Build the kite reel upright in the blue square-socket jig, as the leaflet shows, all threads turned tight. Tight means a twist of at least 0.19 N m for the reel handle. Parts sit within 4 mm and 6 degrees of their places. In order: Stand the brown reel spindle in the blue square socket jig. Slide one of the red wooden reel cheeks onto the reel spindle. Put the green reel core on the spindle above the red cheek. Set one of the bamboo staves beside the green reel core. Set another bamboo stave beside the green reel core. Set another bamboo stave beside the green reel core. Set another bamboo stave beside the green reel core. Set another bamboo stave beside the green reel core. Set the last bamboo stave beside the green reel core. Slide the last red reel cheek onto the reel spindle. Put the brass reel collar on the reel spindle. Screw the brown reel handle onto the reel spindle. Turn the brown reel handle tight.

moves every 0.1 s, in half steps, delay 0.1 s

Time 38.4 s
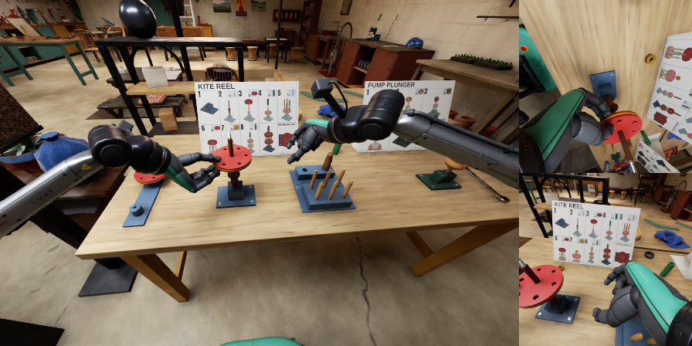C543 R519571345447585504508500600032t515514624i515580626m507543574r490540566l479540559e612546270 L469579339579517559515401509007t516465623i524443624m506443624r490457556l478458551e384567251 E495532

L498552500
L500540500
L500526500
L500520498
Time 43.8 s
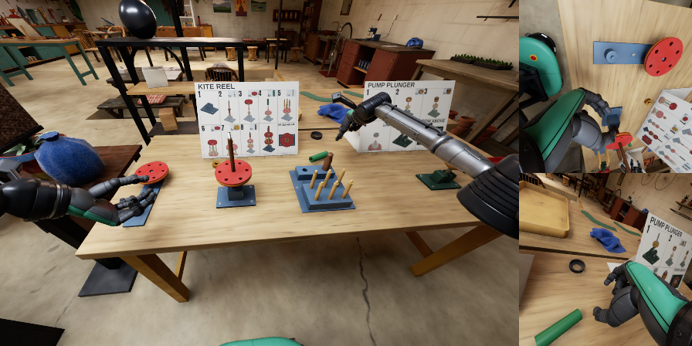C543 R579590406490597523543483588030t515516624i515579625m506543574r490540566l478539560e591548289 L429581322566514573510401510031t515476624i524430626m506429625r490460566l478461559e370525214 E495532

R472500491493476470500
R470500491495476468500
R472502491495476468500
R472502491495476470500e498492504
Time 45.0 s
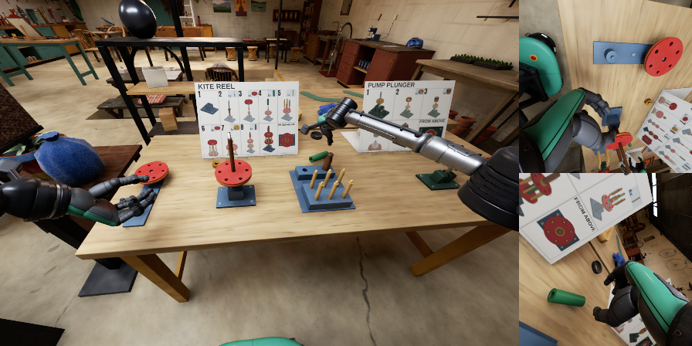C543 R563592400543587524479484596030t515516624i515579625m506543574r490540566l478539560e589545291 L429581322566514573510401510031t515476624i524430626m506429625r490460566l478461559e370525214 E495532

R474504489493476470500
R474504489493476470500
R474504489495478470500
R478518491497480474500
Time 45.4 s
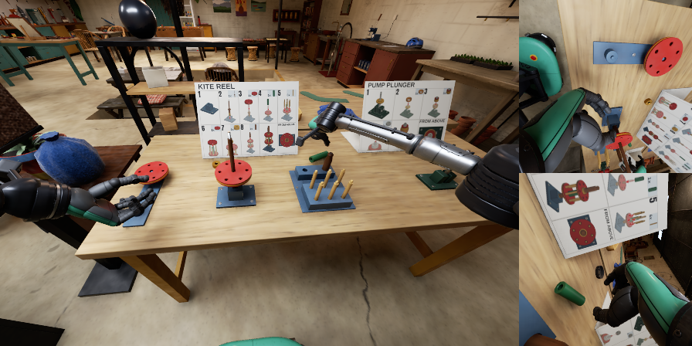C543 R559592398555579528463492593030t515516624i515579625m506543574r490540566l478539560e588545291 L429581322566514573510401510031t516476624i524430626m506429625r490460566l478461559e370525214 E495532

R482532493497484480500
R490550494497490488500
R494556498e490516504
R500552498
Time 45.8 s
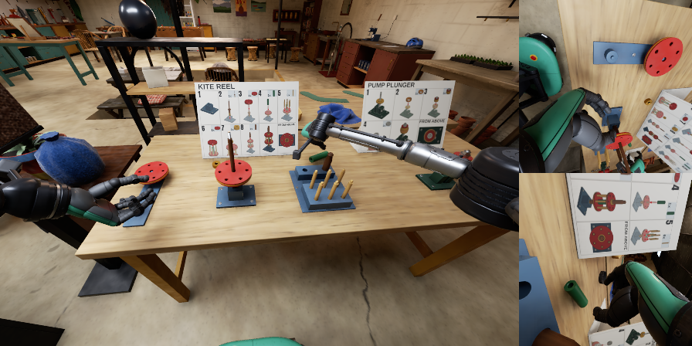C543 R555599396562570534452500588030t515516624i515579625m506543574r490540566l478539560e586547292 L429581322566514573510401510031t516476624i524430626m506429625r490460566l478461559e370525214 E495532

R500538500500500500500
R500520500
R500508498
hold
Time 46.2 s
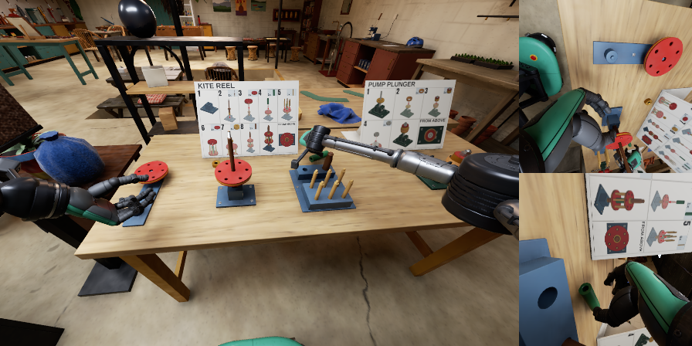C543 R555606396562570534452501588030t515516624i515579625m506543574r490540566l478539560e585549292 L429581322566514573510401510031t516476624i524430626m506429625r490460566l478461559e370525214 E495532

hold
hold
R500510500
R500522500
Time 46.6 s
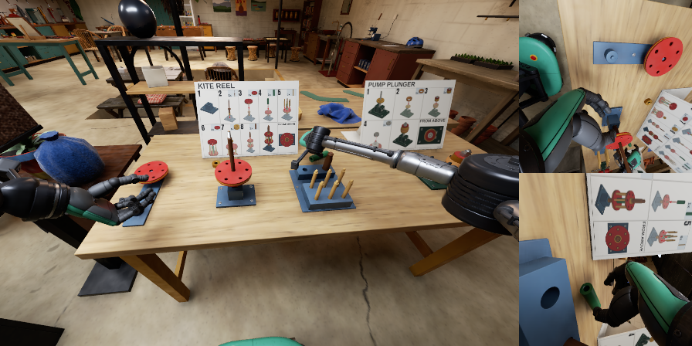C543 R555606396562570534452500588030t515516624i515579625m506543574r490540566l478539560e585549292 L429581322566514573510401510031t515476624i524430626m506429625r490460566l478461559e370525214 E495532

R502532500
R502532502
R502530500
R500522500
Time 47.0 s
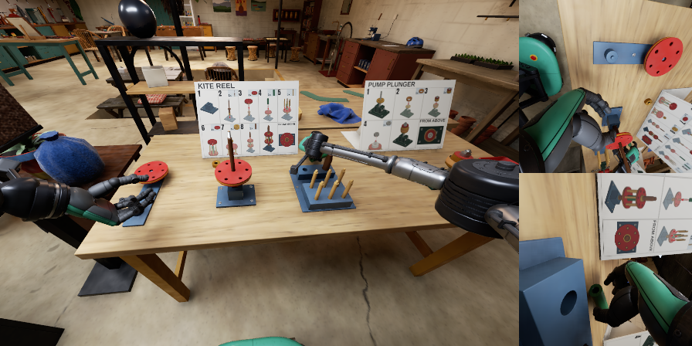C543 R555613396562571534452501588030t515516624i515579625m506543574r490540566l478539560e584552292 L429581322566514573510401510031t516476624i524430626m506429625r490460566l478461559e370525214 E495532

R500512500
hold
R500500500
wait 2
R500500498
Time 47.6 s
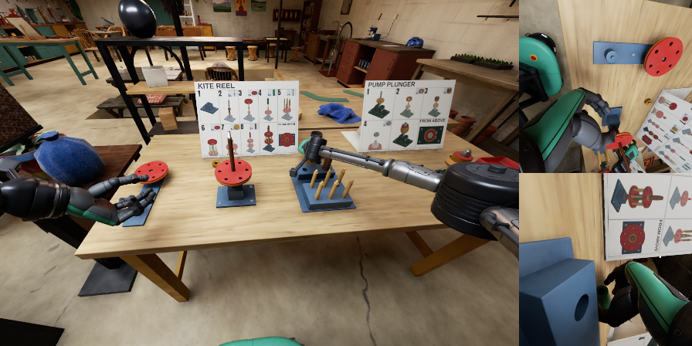C543 R556615396562570534452500588030t515516624i515579625m506543574r490540566l478539560e583553292 L429581322566514573510401510031t516476624i524430626m506429625r490460566l478461559e370525214 E495532

R500500498498498500500t500503500i500497500
Rt500508500i500492500
Rt500512500i500488500
Rt500511500i500488500
Rt500503501i500498500
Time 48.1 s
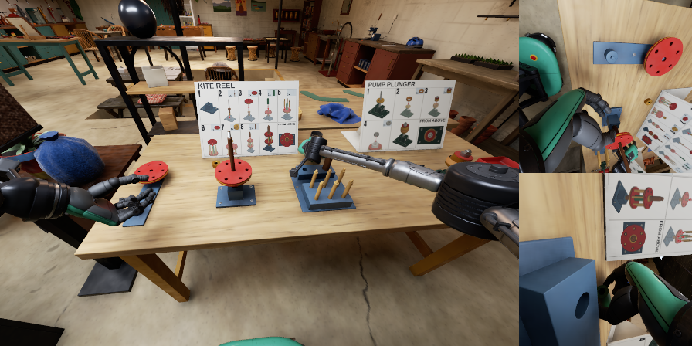C543 R555615396562571534451501587019t515523624i515571625m506543574r490540566l478539560e584553292 L429581322566514573510401510031t515476624i524430626m506429625r490460566l478461559e370525214 E495532

Rt500503500i500495499m500500499r500500499l500501499
Rt500509498i501489497m500500497r500500497l501500498
Rt501517495i502482495l501501497
Rm500500497r500500497
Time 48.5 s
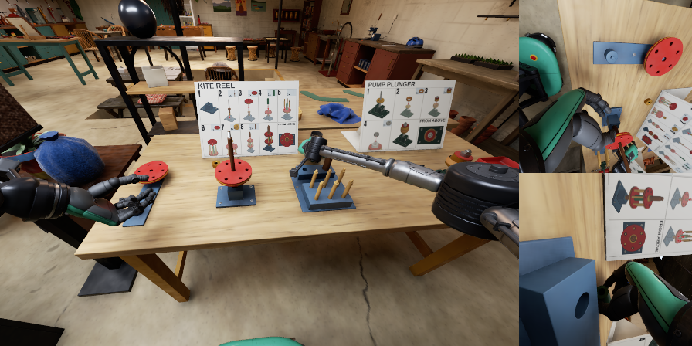C543 R556615396562571534451501587011t515528624i515564625m506543572r490540564l479539558e584553292 L429581322566514573510401510031t516476624i524430626m506429625r490460566l478461559e370525214 E495532

Rt502516495i503484495m500500497r500500497l501500497
Rm500500497r500500497l500500498
Rm500500497r500500497l500500498
Rm500500497r500500497l500500498
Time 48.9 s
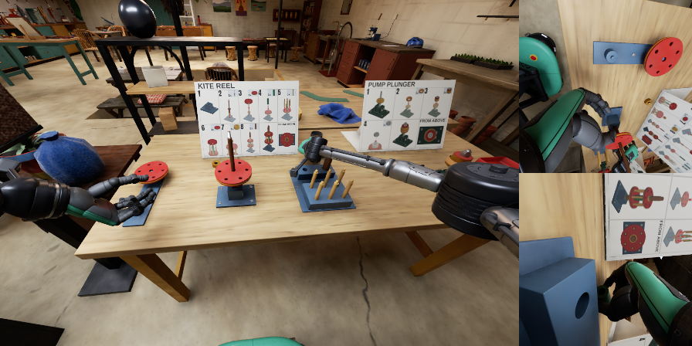C543 R556615396562571534451501587010t515529624i517564625m506544568r490540560l479540555e584553292 L429581322566514573510401510031t515476624i524430626m506429625r490460566l478461559e370525214 E495532

hold
R500494500i501483495m500500497r500501498l500501498
R500486500
R500476500
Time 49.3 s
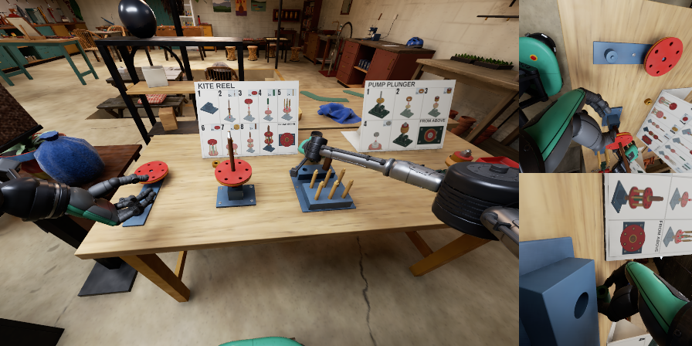C543 R555614396562571534451501587010t515529624i516564625m506544565r490540558l479540553e584553292 L429581322566514573510401510031t515476624i524430626m506429625r490460566l478461559e370525214 E495532

R500474498m500501498r500501499l500501499
R500468498
R500458500e508478500
R500440500500500502500r499501499l500501499e512470499
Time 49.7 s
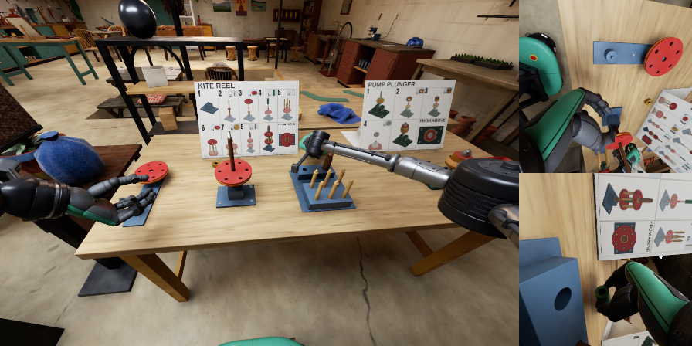C543 R555609396562571534451501587010t515529624i515564625m506545563r490541557l478541552e585551292 L429581322566514573510401510031t516476624i524430626m506429625r490460566l478461559e370525214 E495532

R496424494498500504500e516464497
R485414485494500510500e520462493
R473414473487500523500
R462422462481498531500
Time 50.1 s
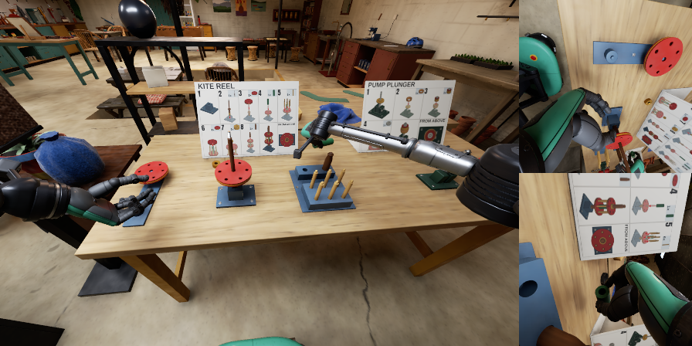C543 R554594394558574532451501587010t515529624i515564625m506545563r490542556l478542551e588544291 L429581322566514573510401510031t516476624i524430626m506429625r490460566l478461559e370525214 E495532

R460430458480498535500
R458436456480498535500
R458436458480498537500
R456438458478498537500
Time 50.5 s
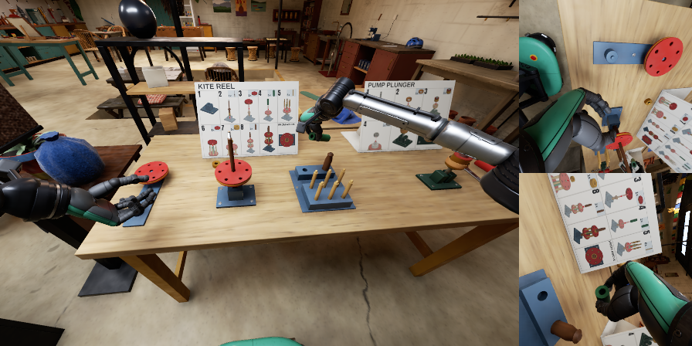C543 R544579384537591520449502586010t515529624i515564625m506545563r490542556l478542551e593538289 L429581322566514573510401510031t515476624i524430626m506429625r490460566l478461559e370525214 E495532

R458436458478498537500
R458438458480498535500e506480496
R458438458480498537500
R458438458478498537500
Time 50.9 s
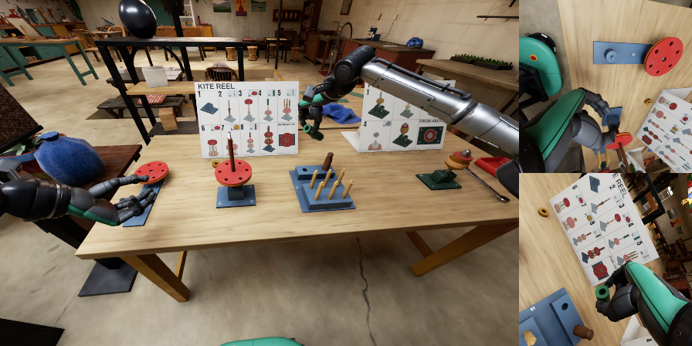C543 R535567374514599505447503585010t515529624i515564625m506545563r490542556l478542551e595535288 L429581322566514573510401510031t515476624i524430626m506429625r490460566l478461559e370525214 E495532

R460440458478498537500
R460440458480498535500
R460442458480498535500
R458442458480498537500
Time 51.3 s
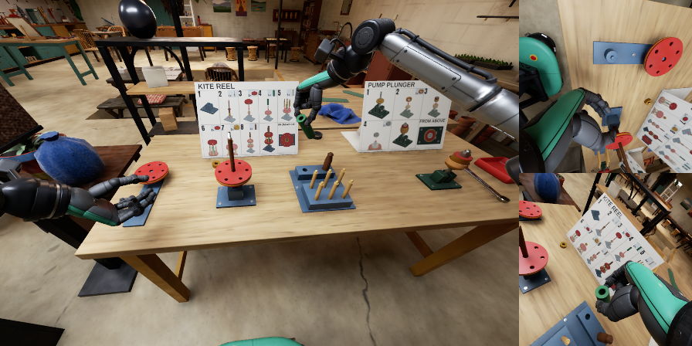C543 R528557366493599492445503584010t515529624i515564625m506545563r490542556l478542551e595534287 L429581322566514573510401510031t515476624i524430626m506429625r490460566l478461559e370525214 E495532

R460442458478498537500
R460442458478498535500e502496498
R460442460480498535500e502496498
R460442460480498535500e502500498
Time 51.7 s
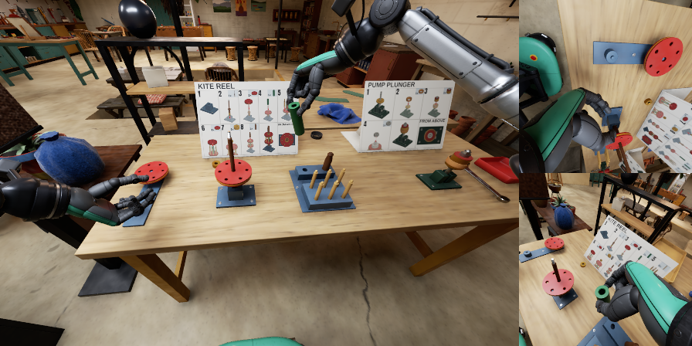C543 R518543355467591475444502583010t515529624i515564625m506545563r490542556l478542551e596533287 L429581322566514573510401510031t516476624i524430626m506429625r490460566l478461559e370525214 E495532

R460444458480496535500t500515496i503483494r500501500
R462448462481496533500
R467456467483498529500
R475466473487500523500
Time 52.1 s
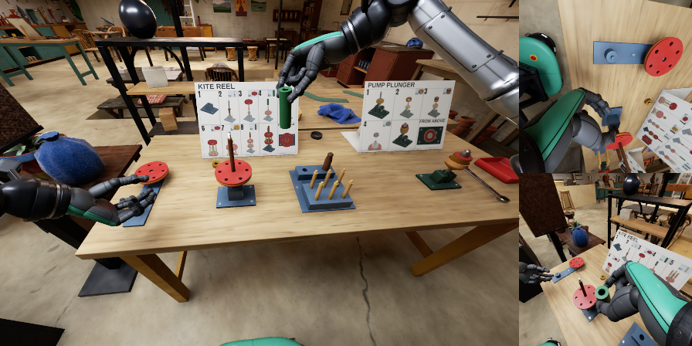C543 R510533347449578463442501581011t514528624i515563625m506545563r490543556l478542551e596535287 L429581322566514573510401510031t516476624i524430626m506429625r490460566l478461559e370525214 E495532

R481474479491500516500
R489484486494500510500
R494492494t502517495
R498498500
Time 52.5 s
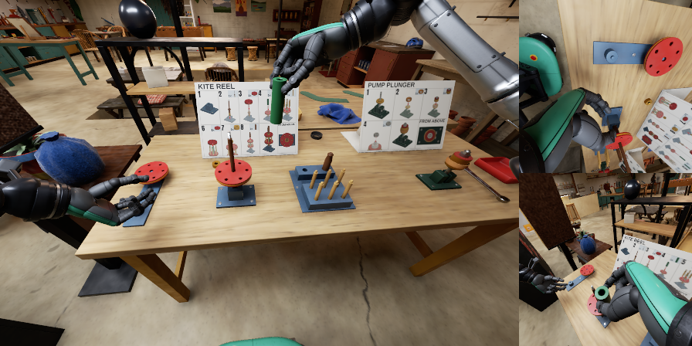C543 R507529344443572459442501581011t514528624i515563625m506545563r490543556l478542551e596536287 L429581322566514573510401510031t515476624i524430626m506429625r490460566l478461559e370525214 E495532

hold
hold
R486500505
R468502509498498500500
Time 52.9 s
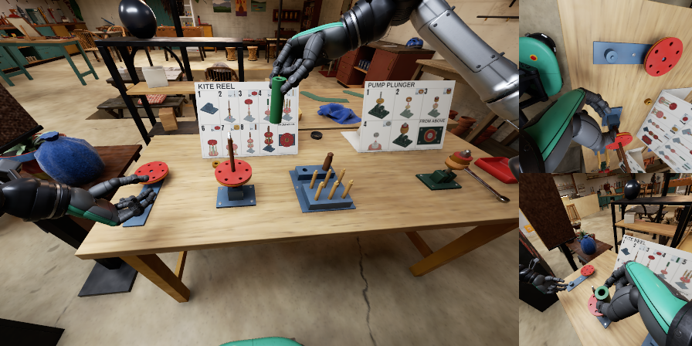C543 R507529344443572459442501581011t514528624i515563625m506545563r490543556l478542551e596536287 L429581322566514573510401510031t515476624i524430626m506429625r490460566l478461559e370525214 E495532

R449504514
R433506517
R419506516498500500500e451490530
R412508508e449486530
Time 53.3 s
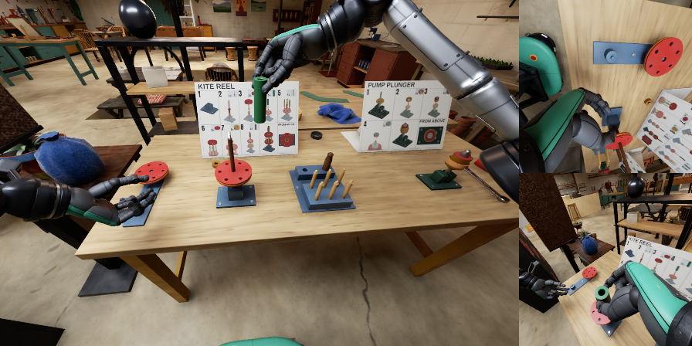C543 R496530346444571457441502581011t514528624i515563625m506545563r490543556l478542551e590535291 L429581322566514573510401510031t515476624i524430626m506429625r490460566l478461559e370525214 E495532

R418510502
R432514497t503517495i502484495
R456516498
R478520499
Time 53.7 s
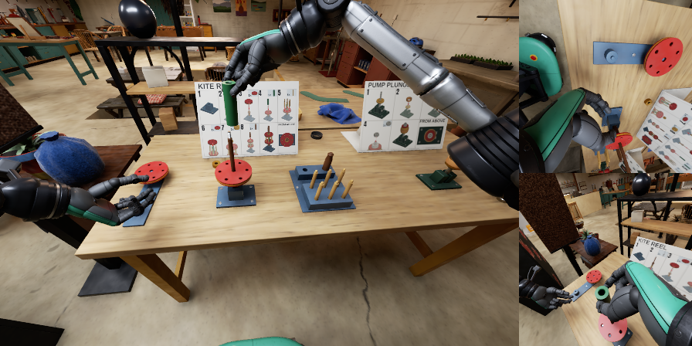C543 R480533346444571457441502580011t515528624i515564625m506545563r490543556l478542551e580534296 L429581322566514573510401510031t516476624i524430626m506429625r490460566l478461559e370525214 E495532

R494514498
R500506498
hold
hold
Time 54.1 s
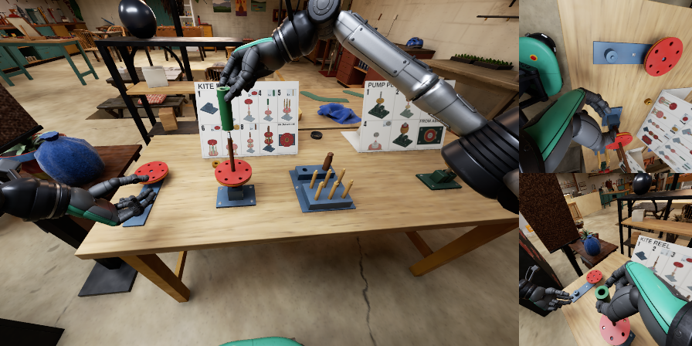C543 R479535346444571457441502581011t515528624i515564625m506545563r490543556l478542551e579535296 L429581322566514573510401510031t515476624i524430626m506429625r490460566l478461559e370525214 E495532

hold
R502506500500500498500
R502514502502502498500
R502520502
R500522500
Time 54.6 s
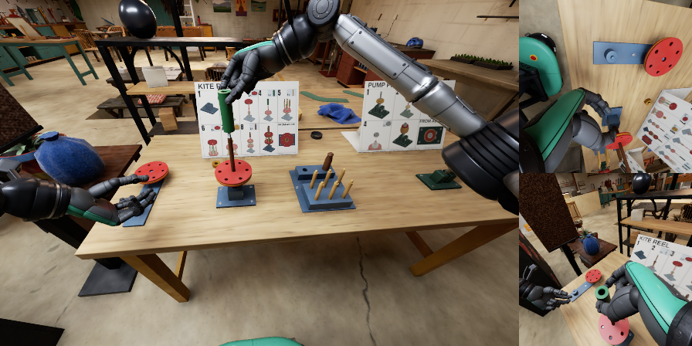C543 R479537346444572458442502581011t515528624i515564625m506545563r490543556l478542551e580536296 L429581322566514573510401510031t516476624i524430626m506429625r490460566l478461559e370525214 E495532

R500524498
R500526500
R500530500
R500532500
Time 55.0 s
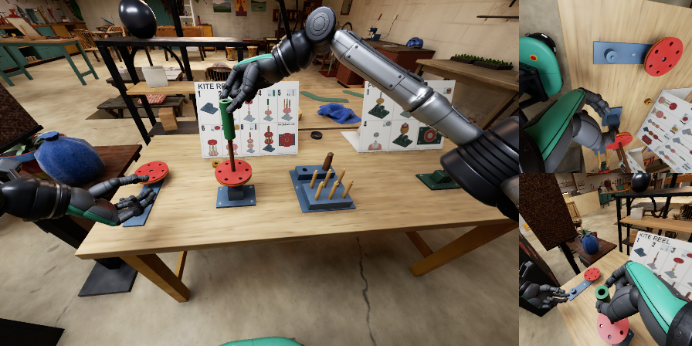C543 R479542346444571458442502581011t515528624i515564625m506545563r490543556l478542551e581538296 L429581322566514573510401510031t515476624i524430626m506429625r490460566l478461559e370525214 E495532

R500542498
R502552500e512518493
R502560500
R500564500
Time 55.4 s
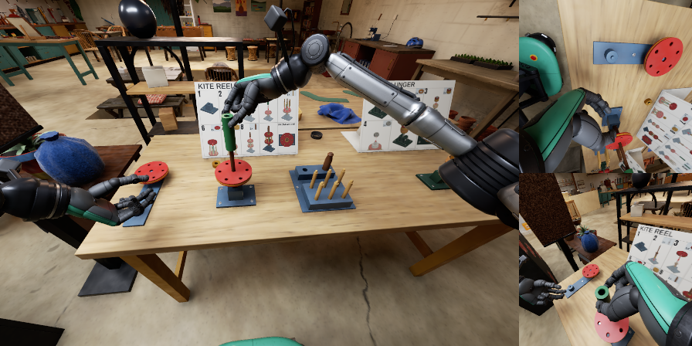C543 R479552346444571458441502581011t515528624i515564625m506545563r490543556l478542551e583543294 L429581322566514573510401510031t515476624i524430626m506429625r490460566l478461559e370525214 E495532

R500566498
R502564498
R502550500
R500538500
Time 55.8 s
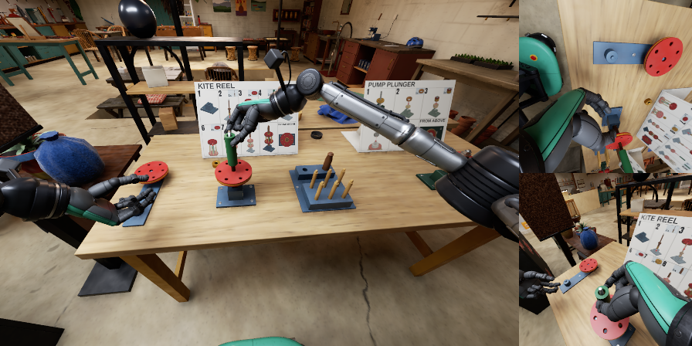C543 R479564346444571458441502581011t515528624i515564625m506545563r490543556l478542551e584547293 L429581322566514573510401510031t516476624i524430626m506429625r490460566l478461559e370525214 E495532

R500526500
R500520498
hold
R500502500
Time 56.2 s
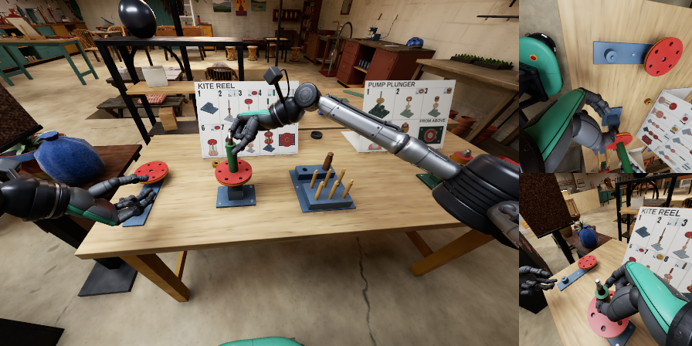C543 R479569346444571458441502581011t515528624i515564625m506545563r490543556l478542551e584551292 L429581322566514573510401510031t515476624i524430626m506429625r490460566l478461559e370525214 E495532

R500500500
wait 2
Rt501508498i501492498
Rt499500500i500499500
Rt500499500i500501500
Rt500499500i500502500
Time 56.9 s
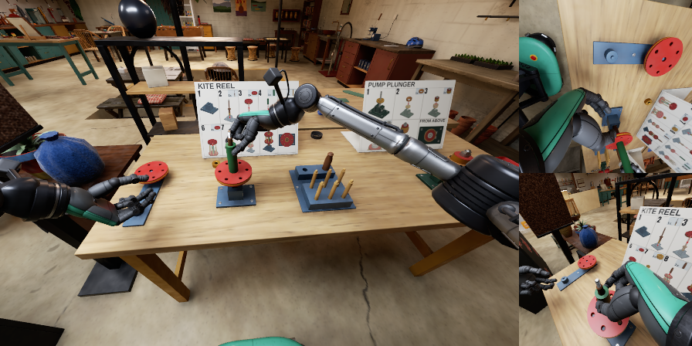C543 R479569346444571458441502581013t514527624i515564626m506545563r490543556l478542551e584551292 L429581322566514573510401510031t515476624i524430626m506429625r490460566l478461559e370525214 E495532

Rt500499500i500502500
Rt500498500i500502500
Rt500492500i500508500m500499504r500498503l501498502
Ri500509500m500498507r500497504l500499502
Rm500498507r500498506l500499504
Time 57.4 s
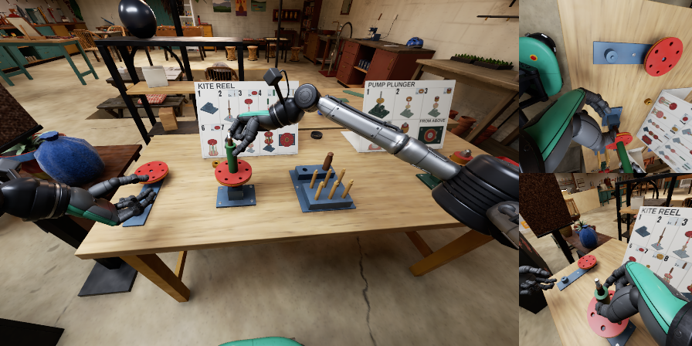C543 R479569346444571458441502581021t514521624i515571626m506544565r490541558l478541552e584551292 L429581322566514573510401510031t516476624i524430626m506429625r490460566l478461559e370525214 E495532

Rm500500506l500499503
Rm500501505l501498504
Rr500500502l501499503
Rr500500502l501499504
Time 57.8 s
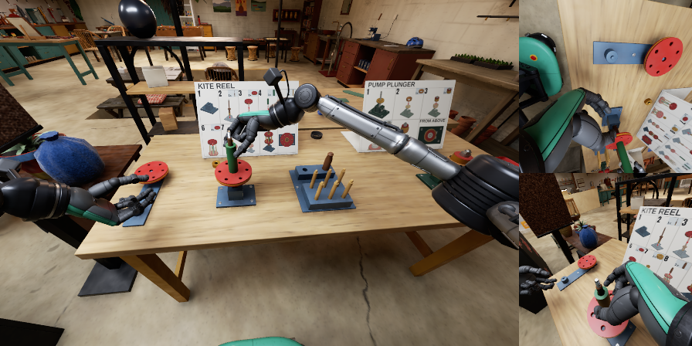C543 R479569346444571458441502581026t514518624i515576626m506543572r490540562l478540556e584551292 L429581322566514573510401510031t515476624i524430626m506429625r490460566l478461559e370525214 E495532

Rr500500502l500500502
Rr500500502l500500502
R502498500
R508496504
R519490511
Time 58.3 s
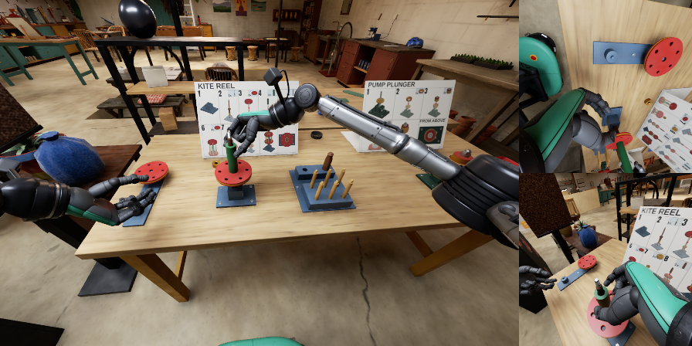C543 R480569346444571458441502581026t514518624i515576626m506543574r490540566l478539560e585551292 L429581322566514573510401510031t516476624i524430626m506429625r490460566l478461559e370525214 E495532

R527486517
R535484518e508488498
R543488514502500498500t501505500i500494500e518486491
R552494506504502494500
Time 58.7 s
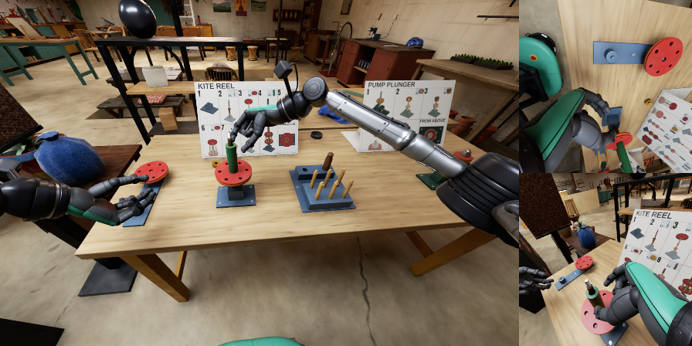C543 R486566350444572458441502581025t515519624i515575626m506543574r490540566l478539560e586549292 L429581322566514573510401510031t516476624i524430626m506429625r490460566l478461559e370525214 E495532

R566504495506504490500t500505500i500494500
R581510486507504486500t500504500i500496500
R595514480509504484500i500496499l501500499
R601516476511504481500t501508498i501490498m500500498r500500498l501500498
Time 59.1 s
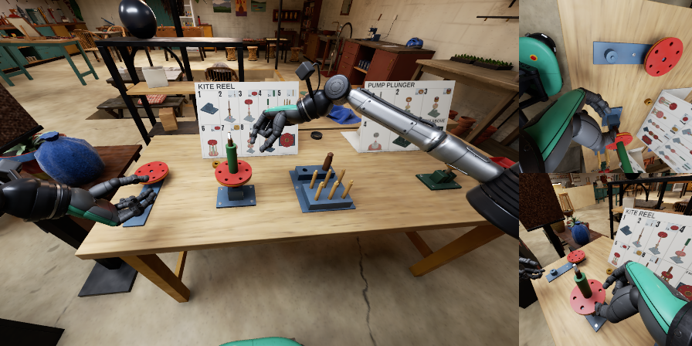C543 R502568349450578464444502583016t515525624i515568625m506543574r490540566l479539560e597548285 L429581322566514573510401510031t516476624i524430626m506429625r490460566l478461559e370525214 E495532

R603516475511506479500t500501500i500498500m500500501r500500501l501500500
R603516477509506480500t500505499i500495499m500500499r500500499l500500499e557480441
R603518477509506480500t499497501i499505501m500500501r500500501l500500501
R605518477509506482500
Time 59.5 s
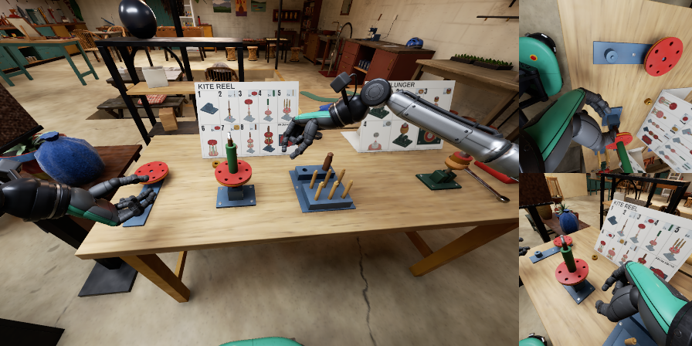C543 R521572346458586472448502585009t515529624i516563625m506543573r490540565l479539559e606546277 L429581322566514573510401510031t515476624i524430626m506429625r490460566l478461559e370525214 E495532

R605516475511504481500
R605516475511504481500t500499500
R603518475509506480500
R603518477509506480500
